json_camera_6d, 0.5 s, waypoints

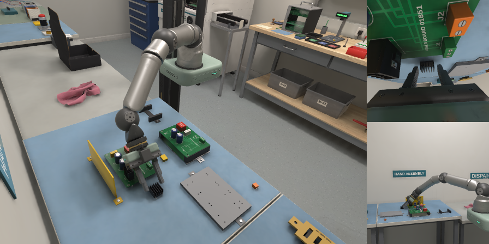R -96 199 743, 38 92 -2, 80 -32 51, 46. Base. Camera 1485, 7 -80 -59
{"arm": {"position": [-0.096, 0.199, 0.743], "rotation": [-0.468, 0.215, 0.857, 0.797, -0.316, 0.515], "gripper": 0.046}, "base": [0.000, 0.000, 0.000]}

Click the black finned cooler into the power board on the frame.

{"arm": {"position": [-0.097, 0.200, 0.742], "rotation": [-0.468, 0.216, 0.857, 0.798, -0.315, 0.515], "gripper": 0.006}, "base": [0.000, 0.000, 0.000]}
